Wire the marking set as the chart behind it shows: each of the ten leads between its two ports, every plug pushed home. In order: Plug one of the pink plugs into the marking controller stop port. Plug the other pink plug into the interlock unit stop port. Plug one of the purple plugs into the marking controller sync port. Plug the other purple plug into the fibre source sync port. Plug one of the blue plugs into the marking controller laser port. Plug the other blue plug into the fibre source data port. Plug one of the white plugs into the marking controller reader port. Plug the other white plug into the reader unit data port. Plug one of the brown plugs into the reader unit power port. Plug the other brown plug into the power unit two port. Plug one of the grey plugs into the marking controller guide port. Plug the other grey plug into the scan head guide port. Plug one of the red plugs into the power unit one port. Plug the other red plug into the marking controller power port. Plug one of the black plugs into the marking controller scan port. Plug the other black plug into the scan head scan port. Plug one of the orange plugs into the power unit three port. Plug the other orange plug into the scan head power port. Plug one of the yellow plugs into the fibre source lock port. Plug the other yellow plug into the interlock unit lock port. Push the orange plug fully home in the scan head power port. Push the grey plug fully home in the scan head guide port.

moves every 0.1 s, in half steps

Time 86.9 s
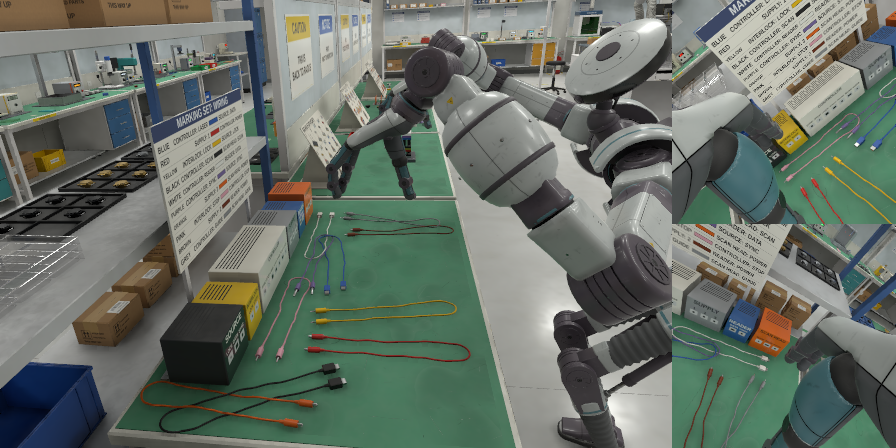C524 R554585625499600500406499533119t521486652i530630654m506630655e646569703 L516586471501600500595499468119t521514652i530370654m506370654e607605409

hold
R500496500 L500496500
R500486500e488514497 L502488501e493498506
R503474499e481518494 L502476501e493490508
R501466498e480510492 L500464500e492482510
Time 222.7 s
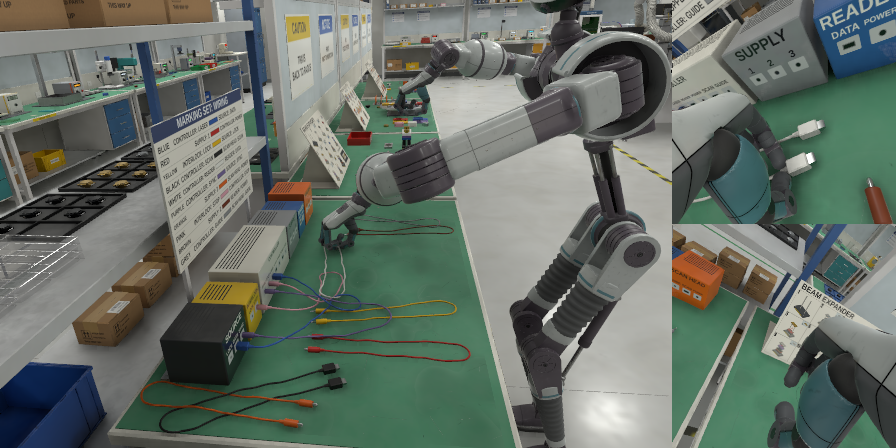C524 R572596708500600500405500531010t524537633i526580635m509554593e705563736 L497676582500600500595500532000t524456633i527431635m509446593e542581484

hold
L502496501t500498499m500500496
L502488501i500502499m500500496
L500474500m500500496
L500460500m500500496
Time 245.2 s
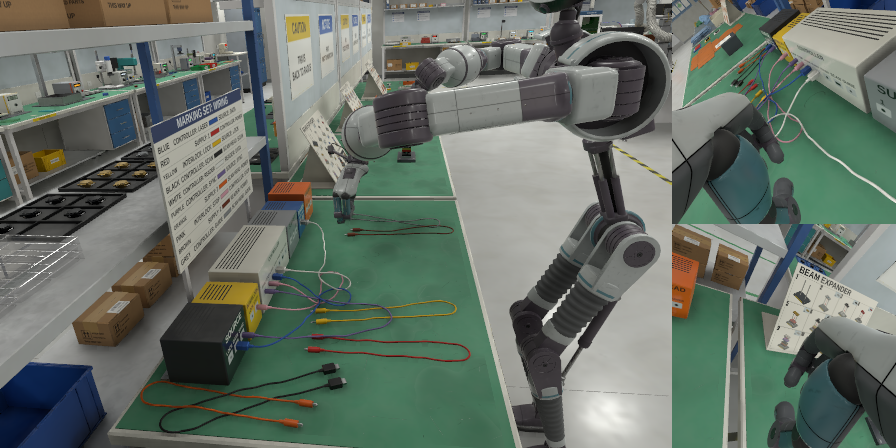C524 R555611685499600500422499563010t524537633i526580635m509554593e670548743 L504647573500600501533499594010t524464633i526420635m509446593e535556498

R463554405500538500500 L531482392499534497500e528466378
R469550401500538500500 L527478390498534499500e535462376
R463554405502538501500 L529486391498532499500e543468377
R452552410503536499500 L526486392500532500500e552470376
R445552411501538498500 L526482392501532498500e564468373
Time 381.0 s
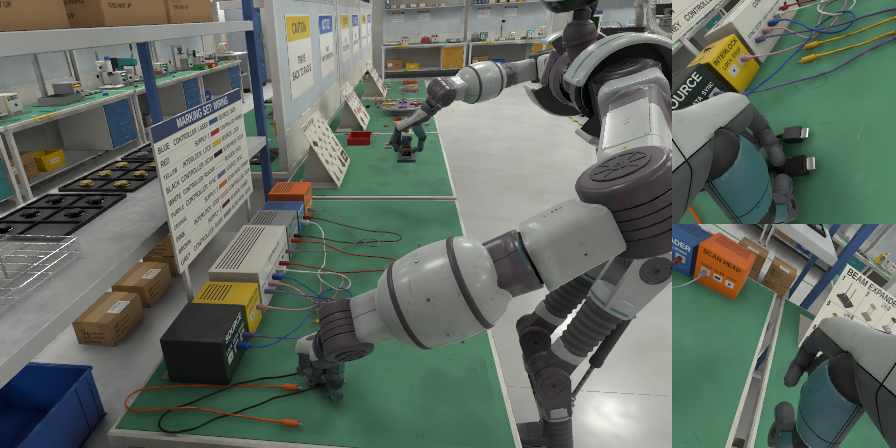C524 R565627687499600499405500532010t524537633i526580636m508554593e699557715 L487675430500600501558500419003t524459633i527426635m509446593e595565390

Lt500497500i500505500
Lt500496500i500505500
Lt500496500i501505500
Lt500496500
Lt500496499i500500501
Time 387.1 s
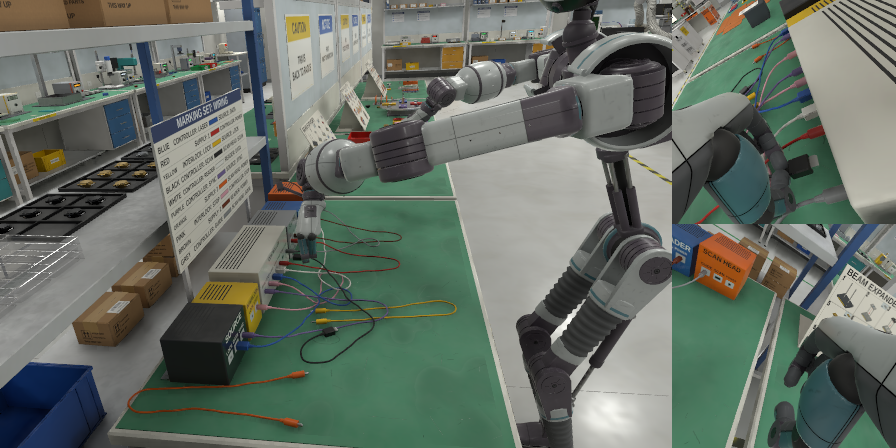C524 R565627687499600499405500532010t524537633i526580636m508554593e699557715 L474665548496600501496499600000t524453633i528434635m509444579e532571486

L494500500
L488500502
L481500503
L479500504
L477500504
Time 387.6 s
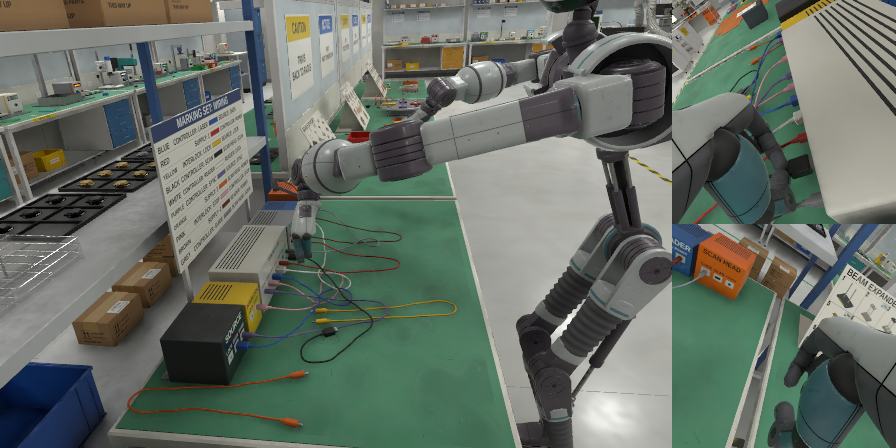C524 R565627687499600499405500532010t524537633i526580636m508554593e699557715 L471665548496600501495499600000t524453633i528434635m509444579e532571488

L479500504
L482500501
L488500502499500502500
hold
hold
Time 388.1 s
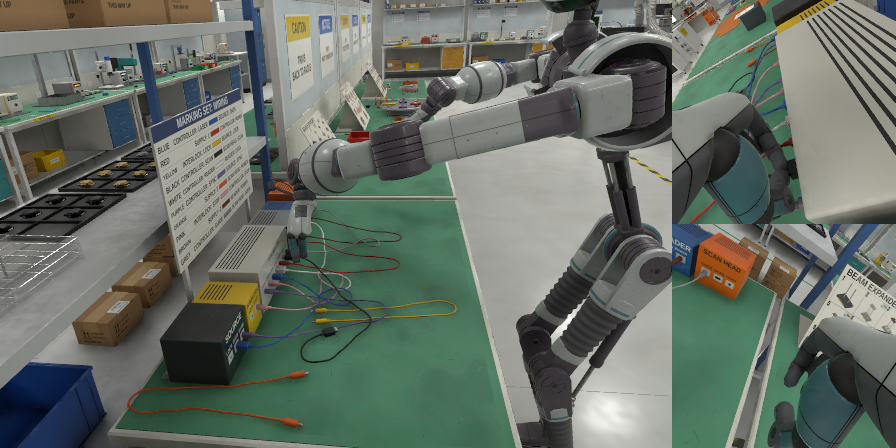C524 R565627687499600499405499532010t524537633i526580636m508554593e699557715 L468665549495600501496499600000t523453633i528434635m509444579e532571491

L496502500
hold
Lt502492496i501508496
L487500501t503486493i503514492m500500501
L480500503t504480489i504519488
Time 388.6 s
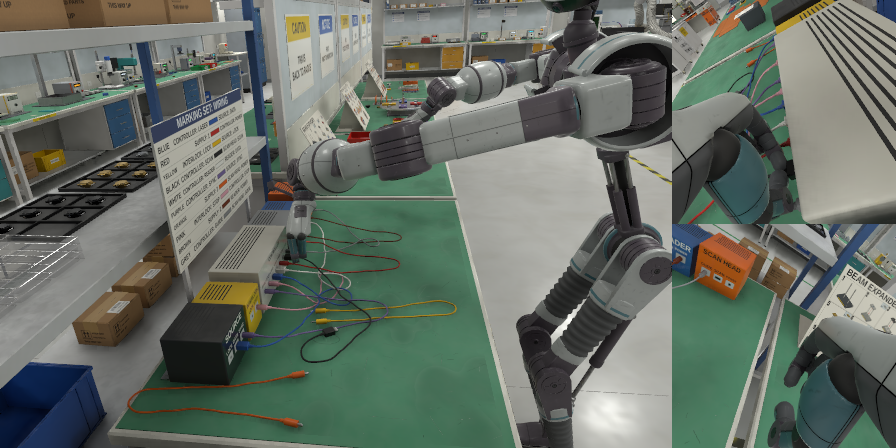C524 R565627687499600499405499532010t524537633i526580636m508554593e699557715 L467665549495600501496499600000t522452633i528434635m509444580e532571491

L474500505
L472500506m500500499
Lt505483490i504518489
Lt505486492i503516491
Lt505488494i503514492m500500501
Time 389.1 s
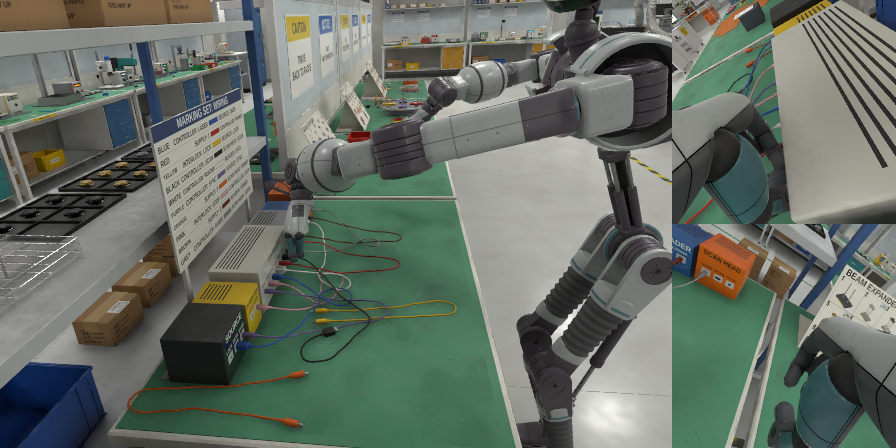C524 R566627687499600499405499532010t524537633i526580636m508554593e699557715 L465665549495600501495499600000t521451633i528434636m509444579e532572494

Lt504491495i502511494m500501503
Lt504493497i502509496m500501504
L486504498t503496498i501506497m500501504
L492504499t503497499i501506498m500500504
L496504499m500500504
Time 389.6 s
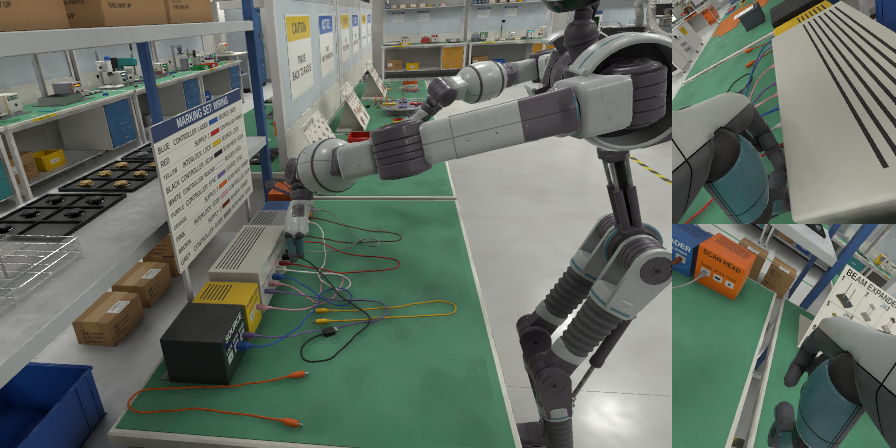C524 R565627687499600499405499532010t524537633i526580636m508554593e699557715 L466664549494600501495499600000t521451633i527433636m509445585e532572493

L503504499e499494497
L503504499m500500503
Li501505497
hold
hold
R490502477500494500500 L503494499t502496498
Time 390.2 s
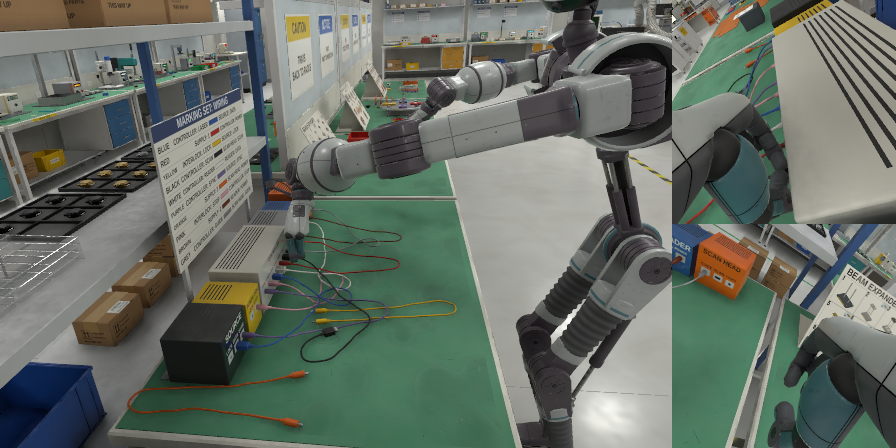C524 R565627687499600499405500532010t524537633i526580636m508554593e699557715 L466665549495600501495499600000t522452634i528434636m509446588e532571492

R478506448500486500500 L510480497t502500499i500500498m500500501
R465510415500478500500 L526460495499500497500t501506500i499492499m500500503
R457512392500472500500 L544448492500500496500t501509500i498487500m500501504
R454514380500470500500 L573450480500504494500t500510500i498487501m500500503e499466439
R452516377500468500500 L595462467499510491500m500500502e502452425
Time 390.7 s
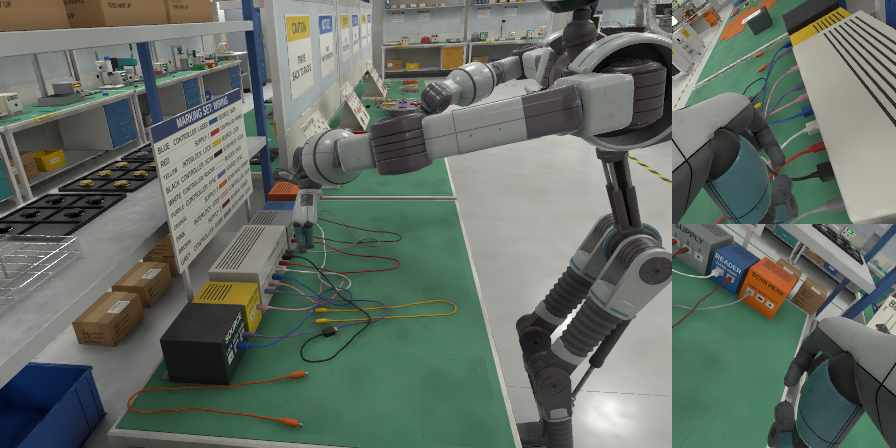C524 R556630665500600500401500512010t524537633i526580636m508554593e681553719 L475655547497600501497499600005t524461634i526423635m509446592e532566483

R454516378500468500500 L595470435497522490500e509436402
R454514378497468501500 L581470406499536493500e519436378
R452514377497468501500e367478494 L568474385498546495500e534446356
R452514377500468500500e362478485 L558474377500552496500e547452351
R453510382500470500500e366480478 L550472380499552497500e560460352
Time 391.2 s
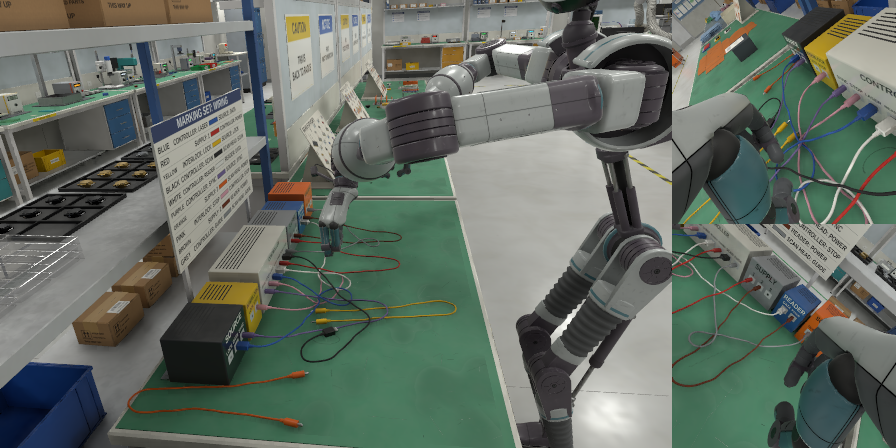C524 R545634636500600499401500486010t524537633i526580636m508554593e646547719 L494649527500600499525501597010t524463633i526420636m509446593e538551452

R458514386498472499500e374488471 L549476384499550497500e572476352
R457514388497470501500e375490463 L550476386499550497500e587478354
R454512384499470502500e372492453 L550472382500550500500e606472351
R457514383499470502500e376494448 L551474385500548500500e619476356
R459514388497472501500e385496443 L549476388500548500500e634488364
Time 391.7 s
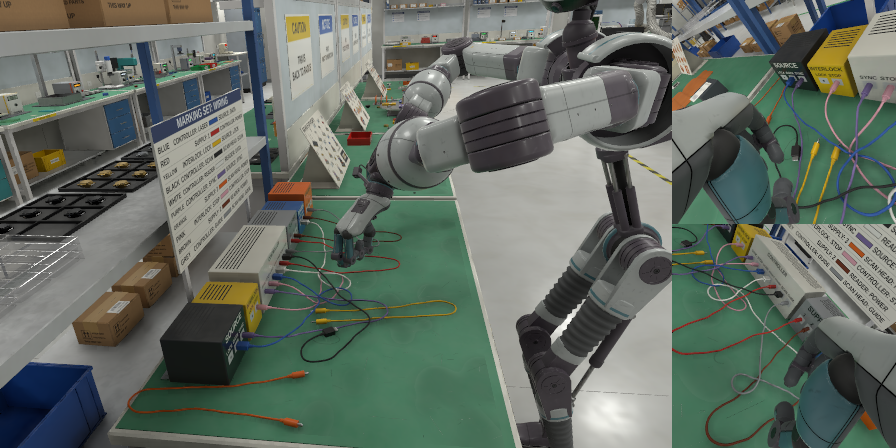C524 R533637603500600500409500458010t524537633i526580636m508554593e612545708 L508641494501600499569500573010t524463633i526420636m509446593e563544414

R460512396498474499500 L544478395500546500500e643498374
R462510403500474500500 L541478402500542500500e651508386
R464512408499474502500 L542480407501540498500e659516400
R464510408497476501500 L539478408500540500500
R464510408497476501500 L539478408500540500500
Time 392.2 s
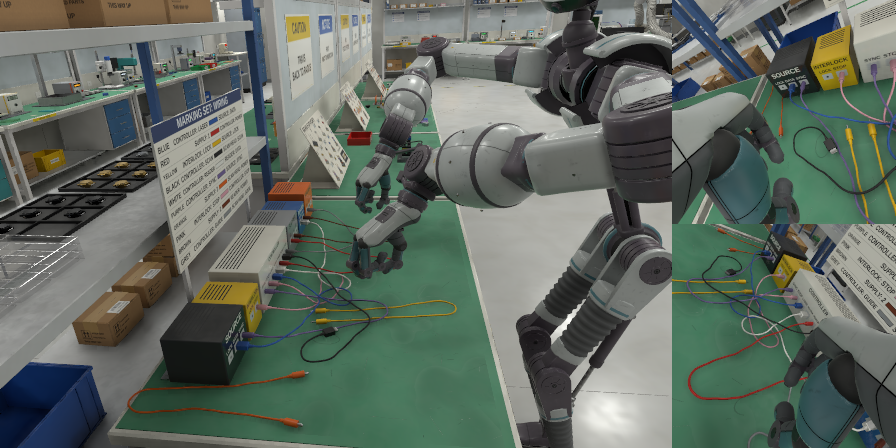C524 R523640578500600499422500438010t524537633i526580636m508554593e587543691 L519635469500600498591500541010t524463633i526420636m509446593e602547386

R465512404500476500500 L540480406500540500500
R462512401500476500500e421492417 L541480404502542501500
R460512396499474502500e422486406 L538480405502540501500e668534473
R457514388499470502500 L531484424500532500500
R455514381498468499500 L521490448501522498500
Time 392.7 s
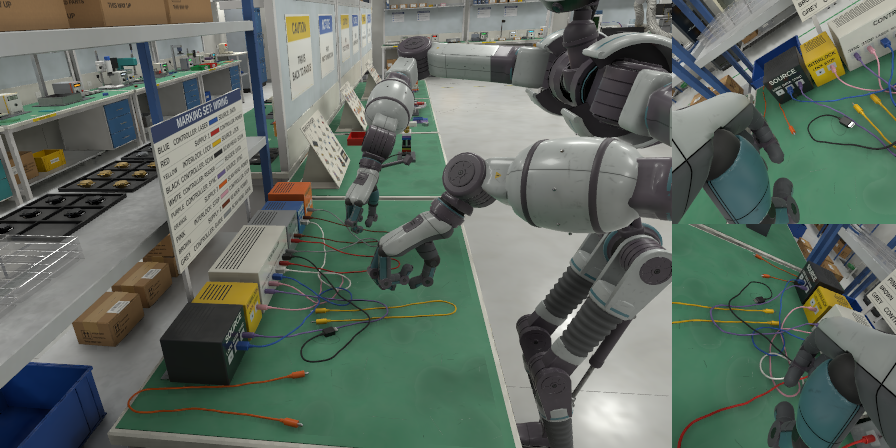C524 R513644551500600500439500421010t524537633i526580636m508554593e567541668 L530630446500600498600500507010t524463633i526420636m509446593e644556376

R452516379498470499500e431496382 L508496475
R451516381497470501500e439510383 L499498491
R454516380499468502500 L498500499500500500500
R455514381499468502500
R454512378497470501500
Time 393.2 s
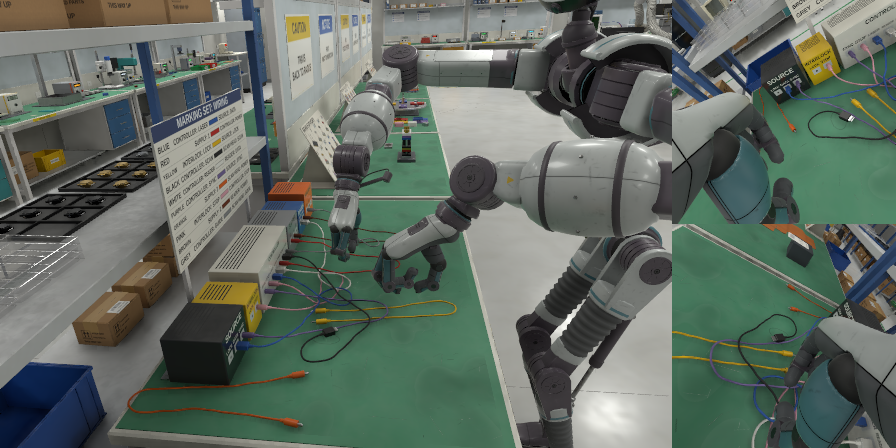C524 R500648519501600500463500407010t524537633i526580636m508554593e551547638 L531629442500600499600500503010t524463633i526420636m509446593e649557376

R454514380497470501500e473586390
R454516380499468502500e480582378
R454514378499468502500
R456520379499470502500e503602359
R457524388499472502500e516602347
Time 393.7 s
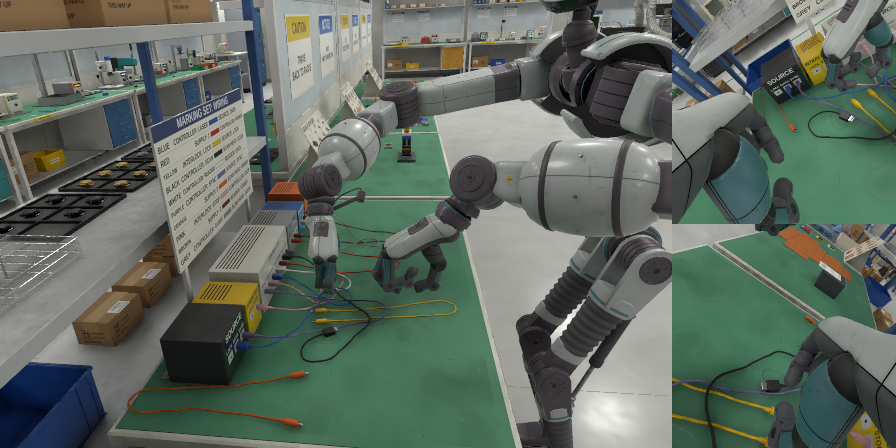C524 R490651490502600500488500401010t524537633i526580636m508554593e548571604 L531629442500600498600500503010t524463633i526420636m509446593e649557376

R465550410499476502500
R473574433500482504500
R486576464500490504500
R494556487
R497528503
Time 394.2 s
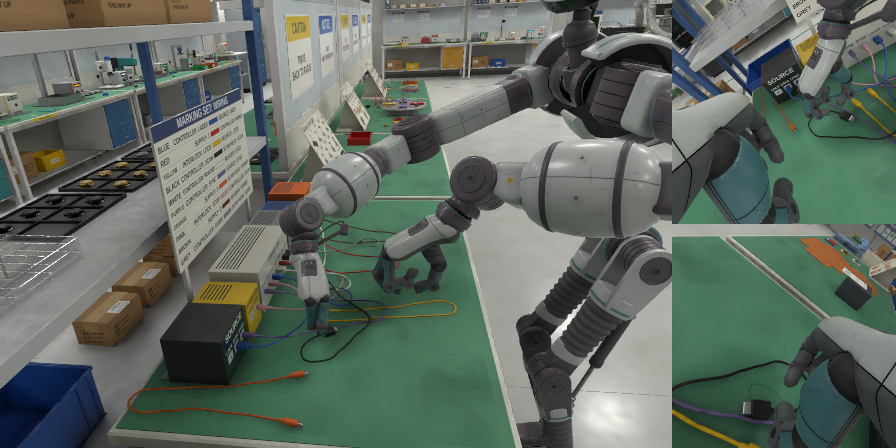C524 R483666472501600499505499400010t524537633i526580636m508554593e555587575 L531629442500600499600500503010t524463633i526420636m509446593e649557376

R499510504
hold
hold
hold
hold
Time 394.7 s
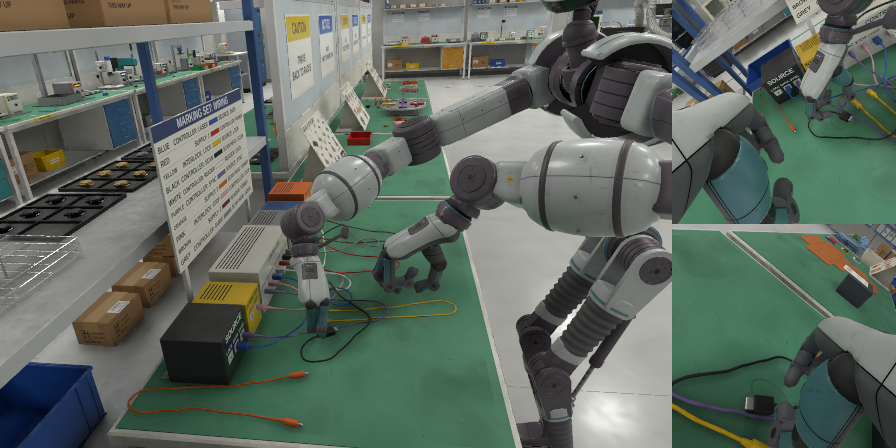C524 R483667472500600499505499400010t524537633i526580636m508554593e555588575 L531629442500600499600500503010t524463633i526420636m509446593e649557376

R496510500502488501500t500502500i500497500
R494518500501478503500t500501499i500497499
R498526495501480503500t501510496i502490496m501500497
R499530497501488503500t500502500i500498500m501500500
R501524498502494501500t500503499i500496499m500500499
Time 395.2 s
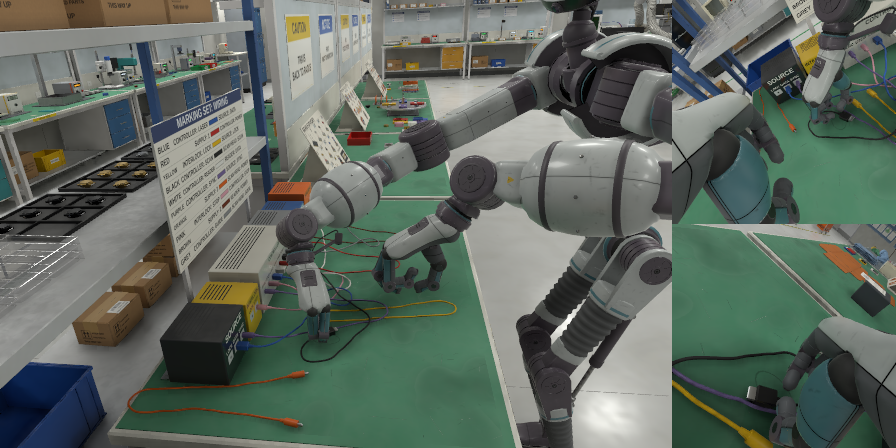C524 R482671472499600500516500401002t525542631i527574633m509554592e559589563 L531629442500600499600500503010t524463633i526420636m509446593e649557376

R499518502t501508498i502491496m500500497
R500510500t500498502i500502501m500500501 L499500502
Rm500500502
Rt499492504
Rt499493503
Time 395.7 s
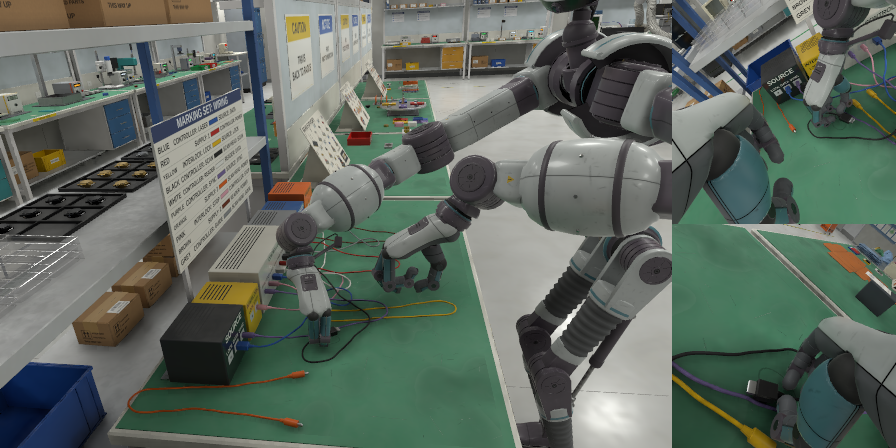C524 R482674472499600501518501402001t524543632i527576635m509554593e560589560 L531629443500600499600500503010t524463633i526420636m509446593e649556376

Rt499493503
Rt500500502i500498500
Rt500505501i500495500
hold
Ri501495500
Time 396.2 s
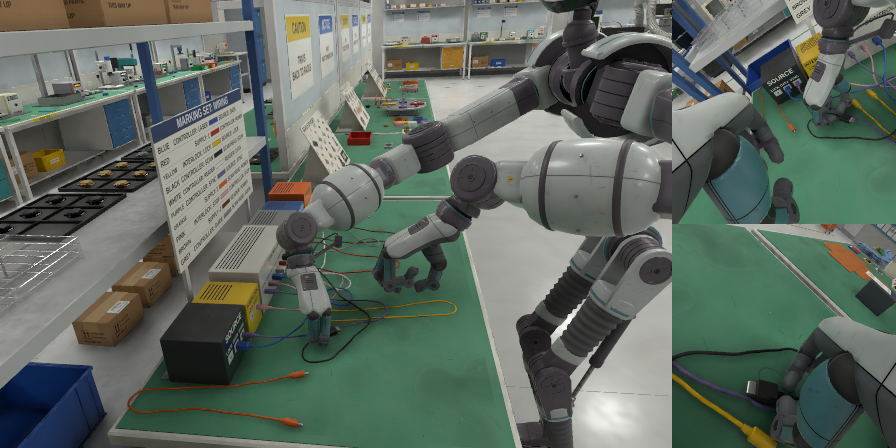C524 R482673472499600501518501402000t524545633i527572635m509554593e560589560 L531629443500600499600500503010t524463633i526420636m509446593e649556376

Rt500498500i501495500
Ri501495500
Ri500495500
Ri500495500
Ri501495499
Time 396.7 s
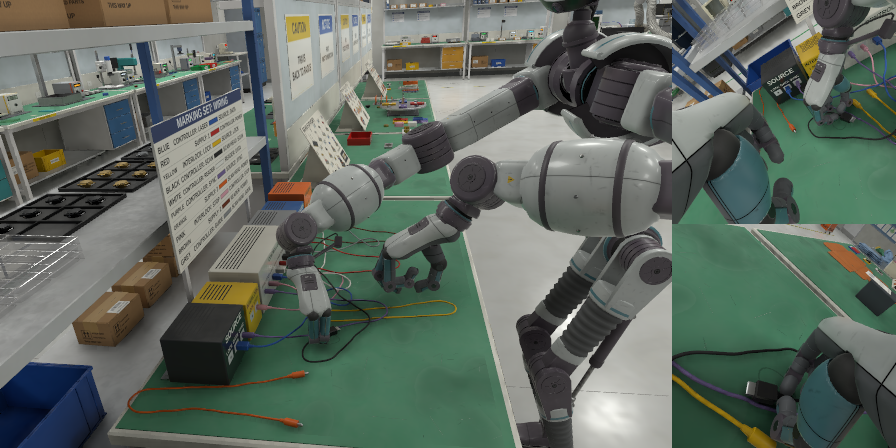C524 R482673472499600501518501402000t524543632i528565636m509554593e560589560 L531629443500600499600500503010t524463633i526420636m509446593e649557376

Rt500501500i500499499
Rt500504499i500497498m500500498
Rt500505499i500497498m500500496
Rt500504500
Rm500500496
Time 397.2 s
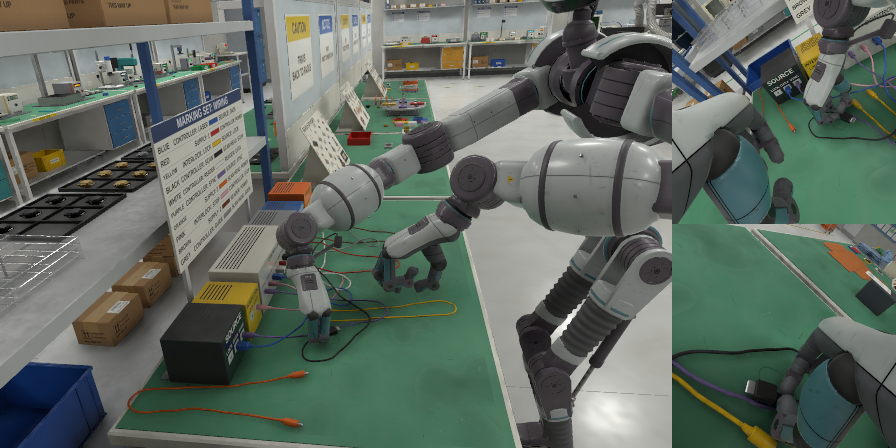C524 R482674472499600501518501402000t524544632i528564635m509554590e560589560 L531629443500600499600500503010t524463633i526420636m509446593e649557376

Rm500500496
R498496499500502500500
R498486499500504500500t500504499m500500498
R503468503500510500500
R510452508500516500500m500500499e465480592
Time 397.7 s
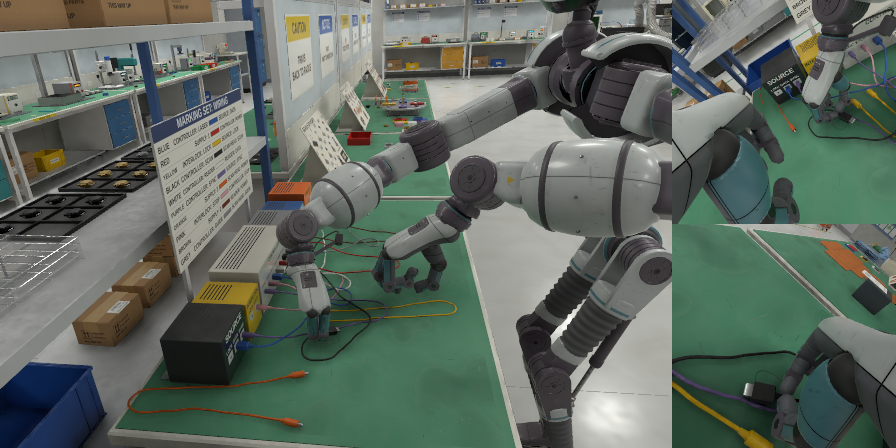C524 R482671472499600501515502401000t524545633i528564635m509555586e557589566 L531629442500600499600500503010t524463633i526420636m509446593e649557376

R515446510500522500500e464470600
R520452510498522499500e471470588
R517474507498514499500
hold
Ri501496498
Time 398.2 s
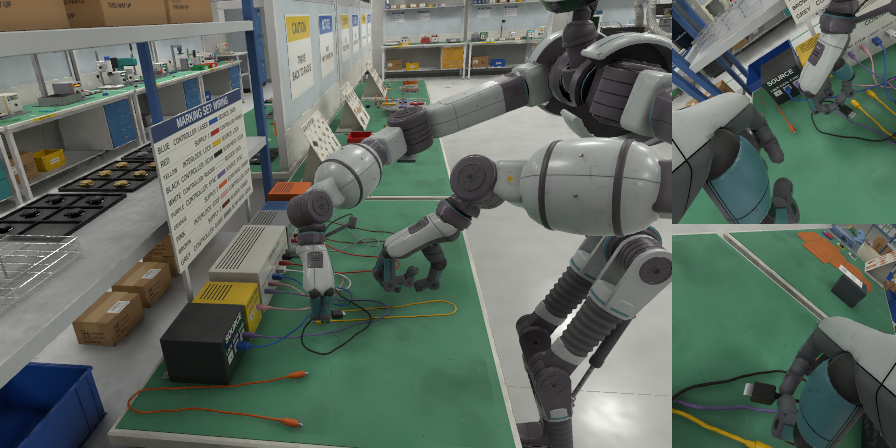C524 R486661474498600501501501400000t524545633i528564635m509555585e551583584 L531629443500600499600500503010t524463633i526420636m509446593e649557376

R499500497499500497500t501505498m500500499
Ri501495497m500500498
Rt501506498i501494497m500501497
R501500503i501494496m500500497
R504498506500504500500m500501497
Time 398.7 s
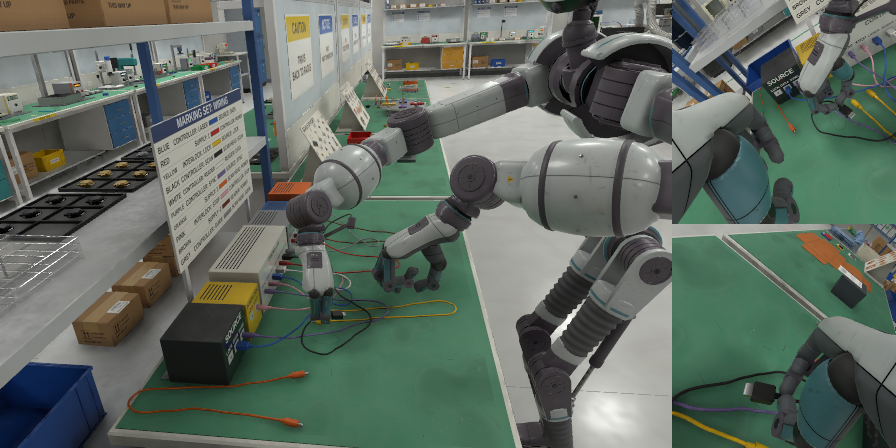C524 R485661474499600501501501400000t524545633i528564635m509555582e552583583 L531629443500600499600500503010t524463633i526420636m509446593e649557376

R509492510500508500500t501507497m500501497e497502533
R517482522500516500500e495502561
R528472533500524500500e494500584
R539460548502532501500e493486607
R549450554500540500500e489452614
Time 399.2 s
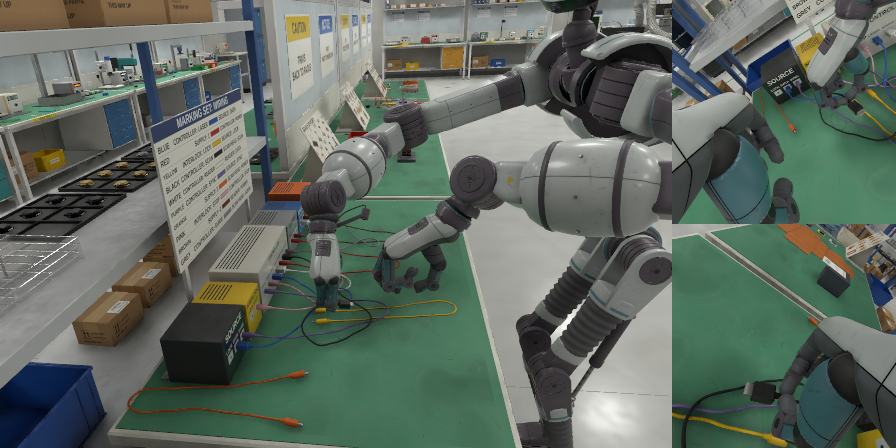C524 R490657479499600501487501401000t524546633i528564635m509556579e550582601 L531629443500600499600500503010t524463633i526420636m509446593e649557376

R553444560500544500500e489424612
R557444562498546499500e496422600
R560446565499550497500e506440593
R560444570501552498500
R551452581501556498500m500500499
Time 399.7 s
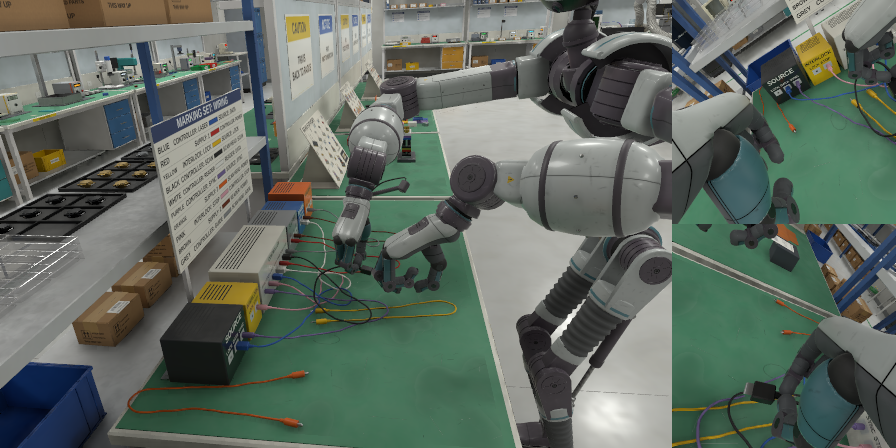C524 R506641497499600501444500417000t524546633i528564635m509556579e550565627 L531629443500600499600500503010t524463633i526420636m509446593e649556376

R539466596501562498500
R521486608501566498500e524506579
R506502613501566498500e526510569
R497512615503564497500e527514562
R494514616503564497500e529516557
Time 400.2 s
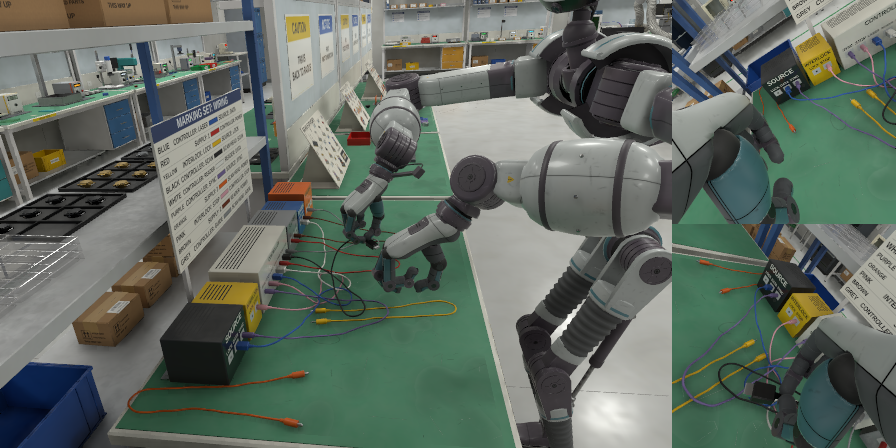C524 R511638524499600500408499460000t524546633i528564635m509556578e557567648 L531629443500600499600500503010t524463633i526420636m509446593e649557376

R497520615503564497500e528518552
R494518616503564499500e528516548
R494518616503564499500e526516543
R496518617503564497500e526518538
R495518614505564498500e526518536
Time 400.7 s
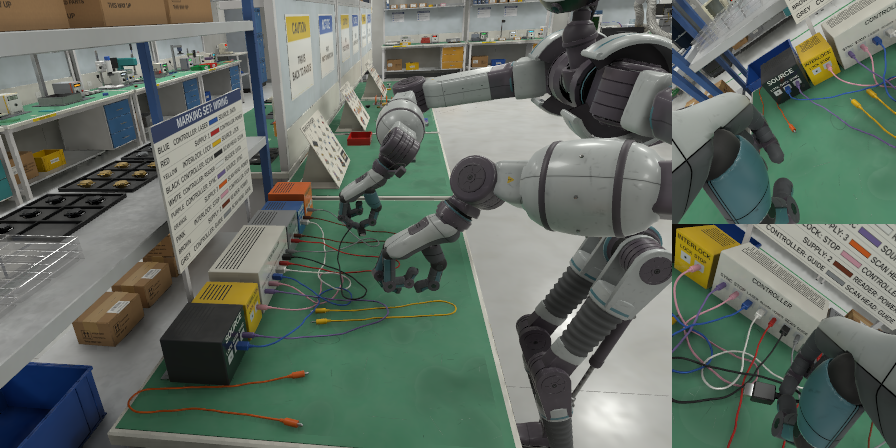C524 R510642554500600499401500515000t524546633i528564635m509556578e565571662 L531629443500600499600500503010t524463633i526420636m509446593e649557376

R495516614505564498500e525516534
R495518614503564497500e526518532
R495520614503564497500e526518532
R494518616503564497500e527516530
R496520617503564497500e527518528
